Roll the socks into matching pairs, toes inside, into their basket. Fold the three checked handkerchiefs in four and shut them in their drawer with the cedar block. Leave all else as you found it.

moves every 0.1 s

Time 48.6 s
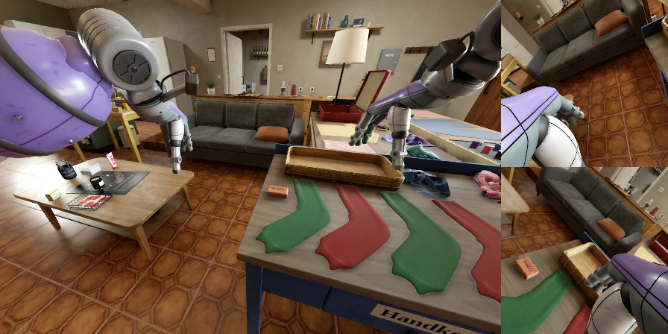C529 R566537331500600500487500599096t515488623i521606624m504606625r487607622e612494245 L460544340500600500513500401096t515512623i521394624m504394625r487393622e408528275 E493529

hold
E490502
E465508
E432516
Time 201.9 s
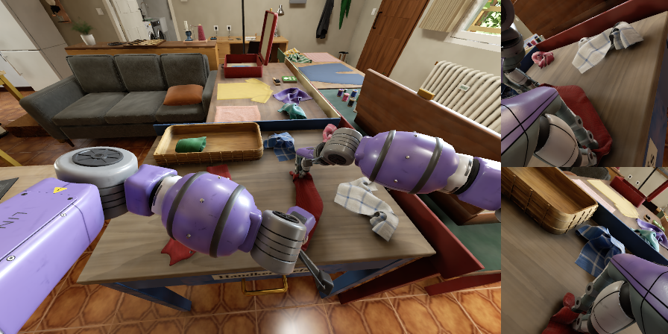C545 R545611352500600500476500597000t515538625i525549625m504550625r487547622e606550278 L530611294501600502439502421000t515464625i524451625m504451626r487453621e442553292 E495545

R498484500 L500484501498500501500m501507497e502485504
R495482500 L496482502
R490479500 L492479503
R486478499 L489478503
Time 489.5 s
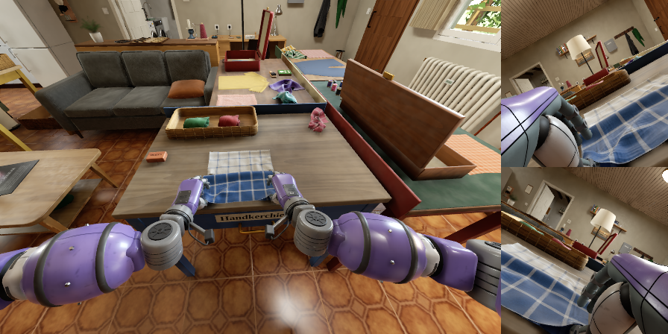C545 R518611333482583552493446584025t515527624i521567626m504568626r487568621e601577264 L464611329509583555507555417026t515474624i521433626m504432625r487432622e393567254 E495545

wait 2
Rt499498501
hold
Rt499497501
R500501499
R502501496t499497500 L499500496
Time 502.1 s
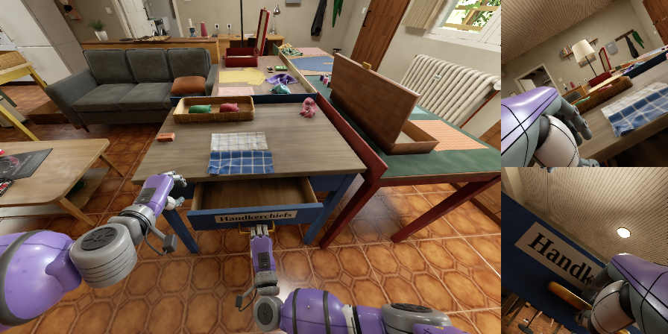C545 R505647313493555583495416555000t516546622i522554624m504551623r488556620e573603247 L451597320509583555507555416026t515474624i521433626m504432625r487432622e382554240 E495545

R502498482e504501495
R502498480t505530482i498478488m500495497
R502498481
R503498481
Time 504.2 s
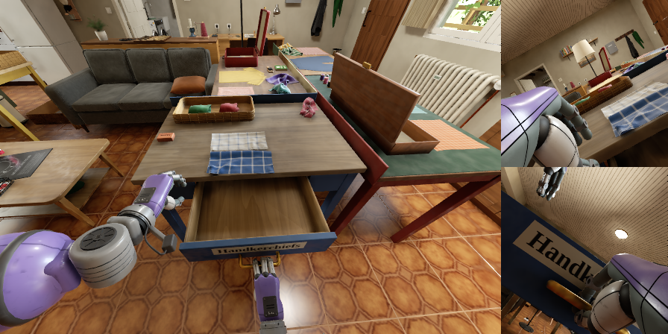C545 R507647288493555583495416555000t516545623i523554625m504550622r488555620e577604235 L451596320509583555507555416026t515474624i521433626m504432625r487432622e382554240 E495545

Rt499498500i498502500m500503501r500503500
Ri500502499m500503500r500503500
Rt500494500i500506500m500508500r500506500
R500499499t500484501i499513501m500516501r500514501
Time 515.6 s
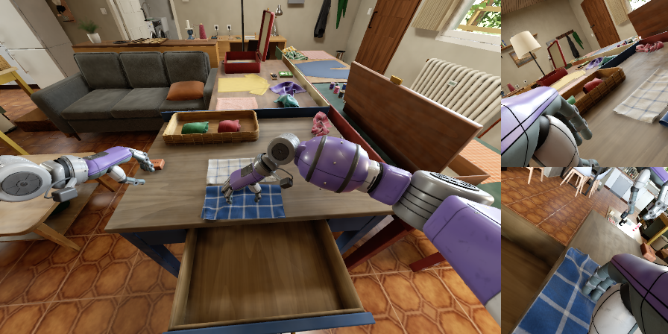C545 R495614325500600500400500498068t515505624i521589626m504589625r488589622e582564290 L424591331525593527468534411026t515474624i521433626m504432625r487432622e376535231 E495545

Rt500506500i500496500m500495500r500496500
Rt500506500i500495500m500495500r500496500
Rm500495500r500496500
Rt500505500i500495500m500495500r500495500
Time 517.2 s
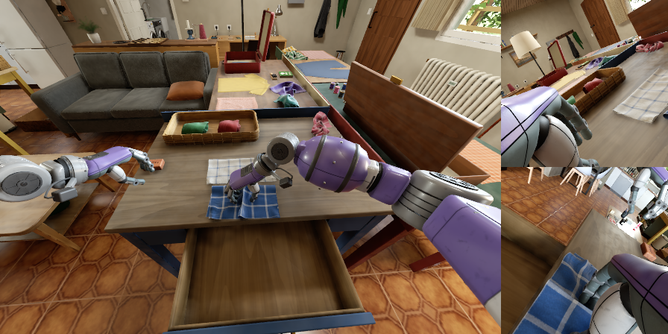C545 R495614326500600500400500498036t515520624i521573626m504570625r487564622e581564290 L423591331525593527468534411026t515474624i521433626m504432625r487432622e376535231 E495545

Rt500505500i500494500m500496501r500494499
Rt500505500m500496501r500494499
Rt500505500i500494500m500496500r500494500
Rt500505500i500494500m500495500r500495500
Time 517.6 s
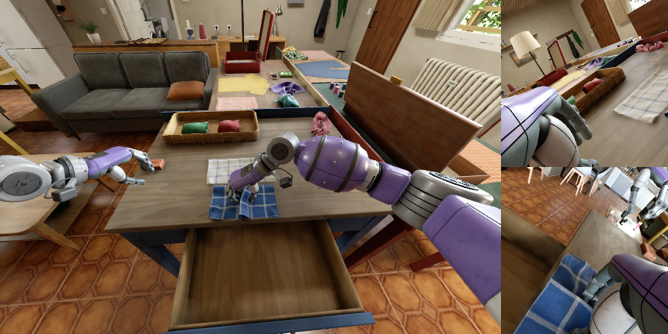C545 R495614326500600500400500498027t515524625i521568626m504565625r487556621e581564290 L424591331525593527468534411026t515474624i521433626m504432625r487432622e376535231 E495545

Rt500506500i501494500m500495500r500495500
Rt500506500i501494500m500495500r500494500
Rt500506500i500493500m500495500r500495500
Rt500506500i500494500m500495500r500495500
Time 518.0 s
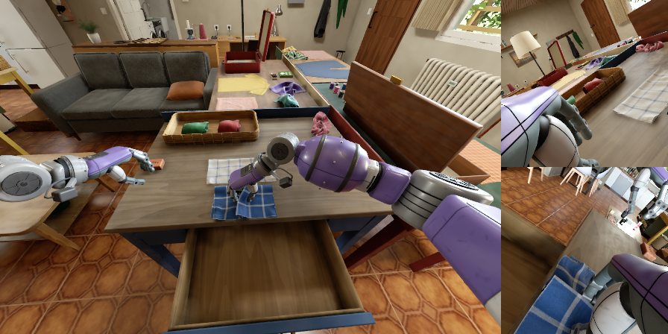C545 R495614326500600500400500498015t515530625i521561626m504559625r487550622e581564290 L424591331525593527468534411026t515474624i521433626m504432625r487432622e376535231 E495545

Rt500506500i500493500m500495500
Rt500507500i500492499m500495500
Rt500508499m500495500
Rt500509499i500498499m500495500
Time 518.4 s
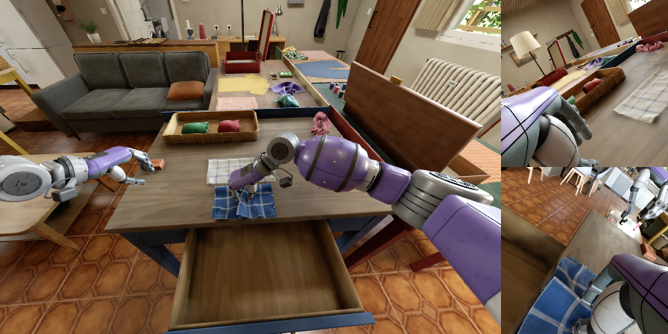C545 R495614326500600500400500498005t515534625i521555626m504553626r487547622e581564290 L423591331525593527468534411026t515474624i521433626m504432625r487432622e376535231 E495545

Rt500503499m500494499
Rt500504499i500499500m500496500
Rt501512496i499493498m500497498
Rt502520493i499488496m500496497
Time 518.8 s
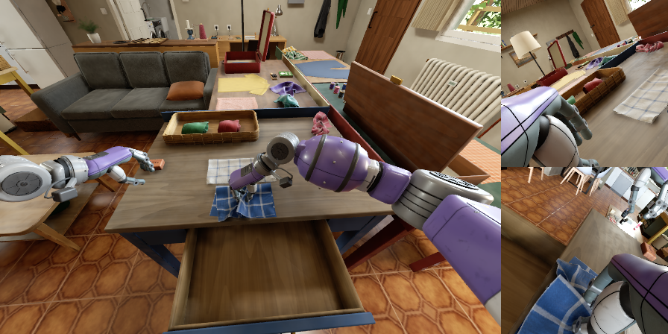C545 R495614326501600500400501498001t515536625i521553626m504550626r487547622e581564290 L424591331525593527468534411026t515474624i521433626m504432625r487432622e376535231 E495545

Rt503526490i499486494m501495496
hold
hold
Rt502523491i498488495
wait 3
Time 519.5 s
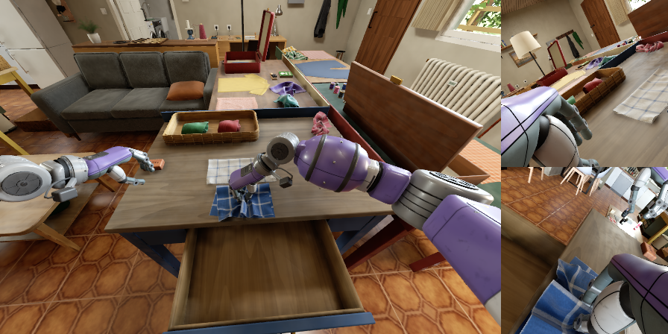C545 R495614326501600500400501498000t515539625i521552625m505551625r487547622e581564290 L423591331525593527468534411026t515474624i521433626m504432625r487432622e376535231 E495545

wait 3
R500500500
R500496500
R500492500
R500490500
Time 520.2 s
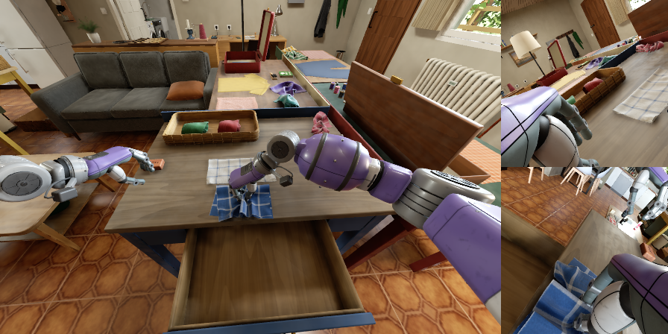C545 R495612325501600500400501498000t515540624i521552625m505551625r487547622e582563290 L424591331525593527468534411026t515474624i521433626m504432625r487432622e376535231 E495545

R500490499
R500490500
R500490501
R500490500
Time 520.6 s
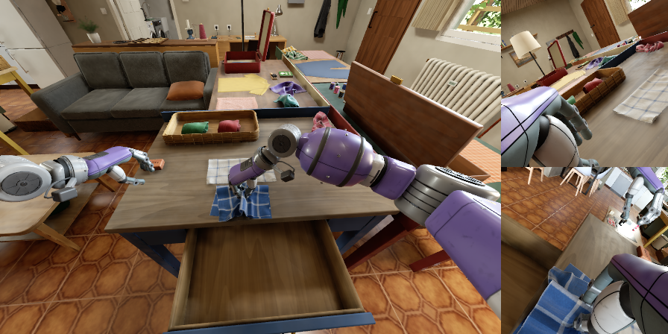C545 R495608325501600500400501498000t515540624i521552625m505551625r487547622e582562291 L424591331525593527468534411026t515474624i521433626m504432625r487432622e376535231 E495545

R500490500
R500490500e501492503
R500491500
R500491500
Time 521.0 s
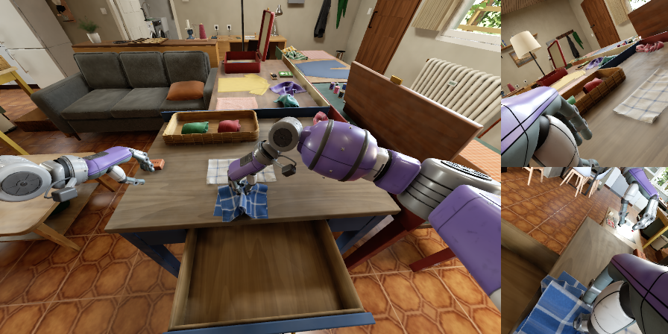C545 R495603325501600500400501498000t515540624i521552625m505551625r487547622e582559292 L423591331525593527468534411026t515474624i521433626m504432625r487432622e376535231 E495545

R500495500
hold
hold
R500493499
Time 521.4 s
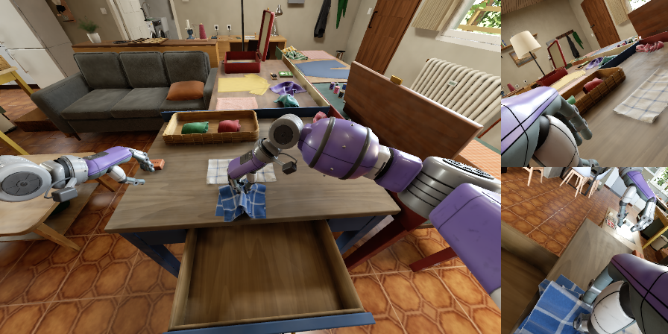C545 R495602325501600500400501498000t515540624i521552625m505551625r487547622e582558292 L423591331525593527468534411026t515474624i521433626m504432625r487432622e376535231 E495545

R500486498500499500500
R501483498
R501484497
R500485497500499500500
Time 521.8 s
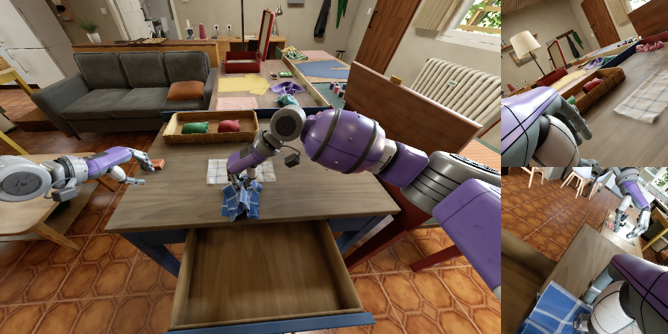C545 R495596324501600500400501497000t515540624i521552625m505551625r487547622e583556293 L424591331525593527468534411026t515474624i521433626m504432625r487432622e376535231 E495545

R500484498
R500484498500499500500
R500484497
R500484497499499501500
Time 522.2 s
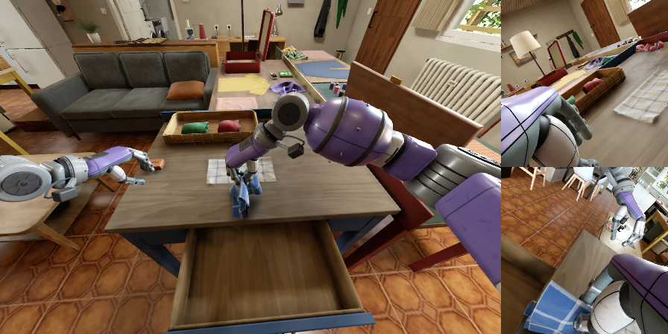C545 R495589323501600500400501496000t515540624i521552625m505551625r487547622e583553294 L424591331525593527468534411026t515474624i521433626m504432625r487432622e376535231 E495545

R500485498
R500491499500499500500
R500497499
hold
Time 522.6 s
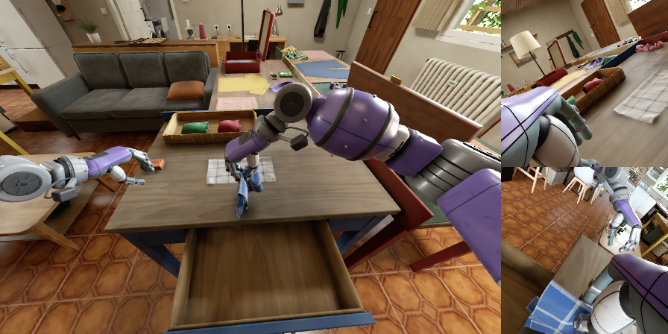C545 R495584323500600500400500495000t515540624i521552625m505551625r487547622e583551294 L424591331525593527468534411026t515474624i521433626m504432625r487432622e376535231 E495545

hold
hold
hold
hold
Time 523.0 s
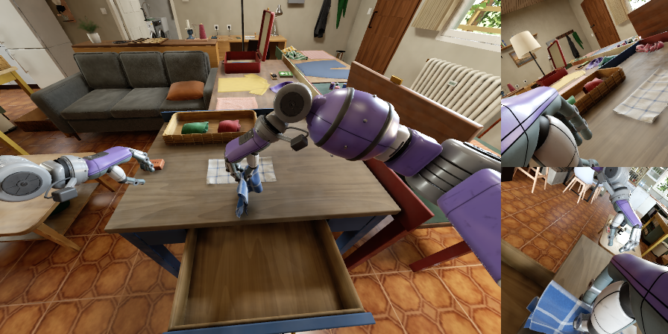C545 R495585323500600500400500495000t515540624i521552625m505551625r487547622e583551294 L424591331525593527468534411026t515474624i521433626m504432625r487432622e376535231 E495545

hold
hold
hold
R508500491
R516501482500499500500
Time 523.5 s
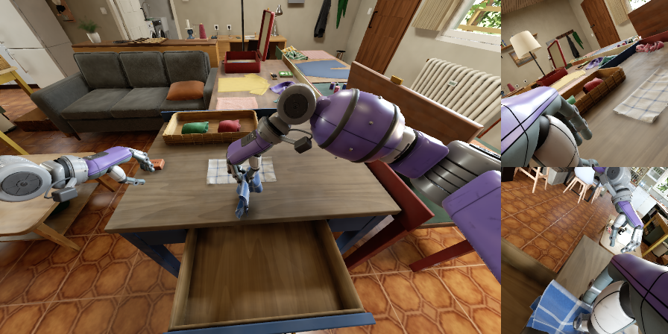C545 R497585321500600500400500495000t515540624i521552625m505551625r487547622e585551293 L424591331525593527468534411026t515474624i521433626m504432625r487432622e376535231 E495545

R519501480
R519502480500499500500e522497487
R518502480500499500500
R518501480499498500500
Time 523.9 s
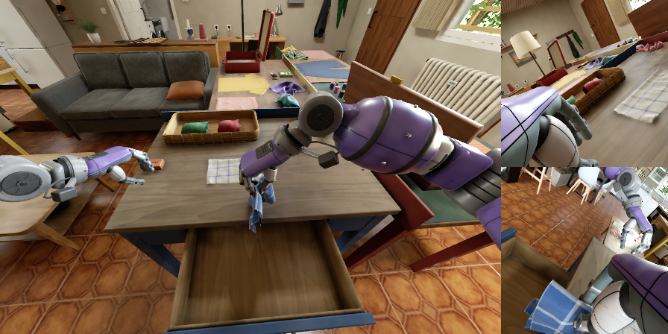C545 R506585311500600501400500493000t515540624i521552625m505551625r487547622e595551287 L424591331525593527468534411026t515474624i521433626m504432625r487432622e376535231 E495545

R519501480
R519502481
R519503482
R519505485
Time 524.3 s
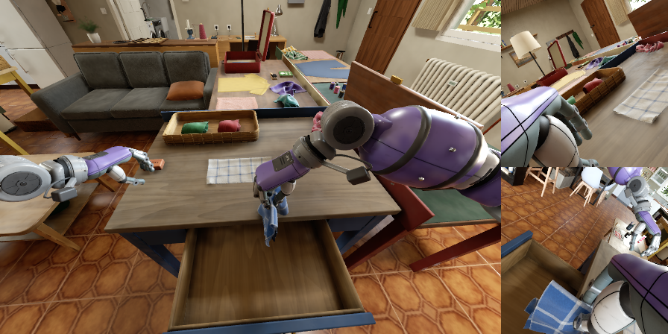C545 R514586303500600500400500492000t515540624i521552625m505551625r487547622e603550280 L424591331525593527468534411026t515474624i521433626m504432625r487432622e376535231 E495545

R519506486
R519506486
R519506486500499500500
R520506486
